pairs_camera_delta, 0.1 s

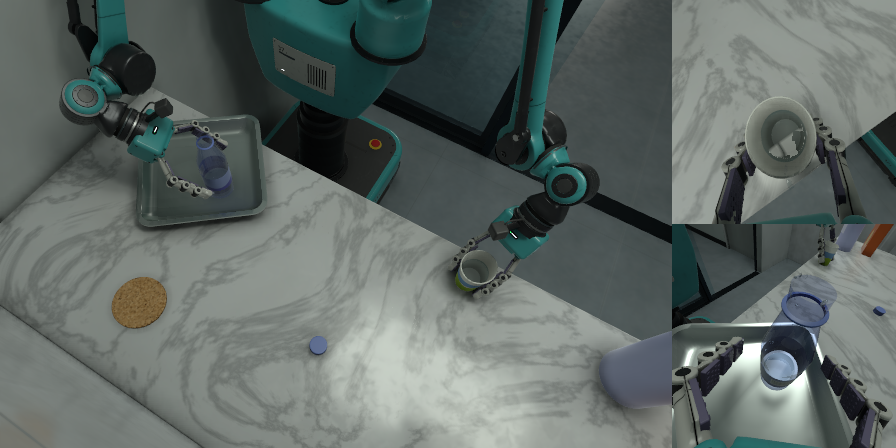R -243 -111 883, 76 39 52, -13 88 -46, 109. L 262 103 853, -46 66 60, -59 -73 35, 57. Camera 821, 5 -46 -89

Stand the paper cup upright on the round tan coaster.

R: position x=-14 y=-21 z=-34 rotation rx=+1.0 ry=-4.9 rz=+2.6 grip=+7 | L: position x=+0 y=+0 z=+0 rotation rx=-0.1 ry=+0.0 rz=+0.0 grip=-1
